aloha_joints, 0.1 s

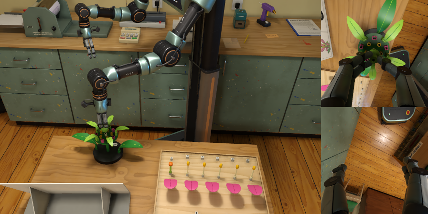R joints 13 16 93 17 -106 -89, 481 -330 243, 0 0 -100, 0 100 0, 126, tips 0 -75 146, 12 74 147, -12 74 147. L joints 33 4 56 4 -89 68, 589 272 194, 0 -1 -100, -34 -94 1, 7, tips 0 13 145, 12 -12 147, -12 -11 147. Torso joints 945. Base. Camera 822 1311 1111, -35 -70 -62, -90 44 0
[0.579, 0.070, 0.982, 0.068, -1.558, 1.180, 0.06, 0.000, 0.013, 0.145, 0.012, -0.012, 0.147, -0.012, -0.011, 0.147, 0.220, 0.283, 1.630, 0.288, -1.846, -1.554, 1.00, 0.000, -0.075, 0.146, 0.012, 0.074, 0.147, -0.012, 0.074, 0.147, 0.945, 0.000, 0.000, 0.000]

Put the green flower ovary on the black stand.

[0.574, 0.071, 0.977, 0.069, -1.548, 1.180, 0.00, 0.000, 0.007, 0.143, 0.012, -0.007, 0.146, -0.012, -0.007, 0.145, 0.219, 0.283, 1.630, 0.288, -1.846, -1.554, 1.00, 0.000, -0.075, 0.146, 0.012, 0.074, 0.147, -0.012, 0.074, 0.147, 0.945, 0.000, 0.000, 0.000]
